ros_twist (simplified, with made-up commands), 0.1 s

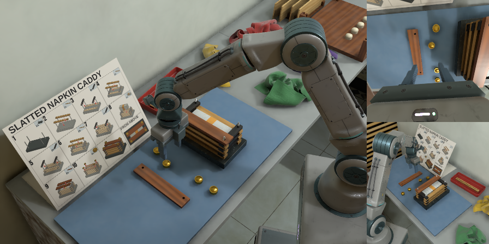R 577 21 148, 0 0 -100, -44 -90 0, 54. Base. Camera 350 760 1091, 17 -66 -73, -97 -24 0

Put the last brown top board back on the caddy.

twist: {linear: {x: 0.056, y: 0.116, z: -0.161}, angular: {x: 0.04, y: -0.01, z: -0.05}}
gripper: {position: 0.054}
cmd_vel: {linear: {x: 0.000, y: 0.000}, angular: {z: 0.00}}
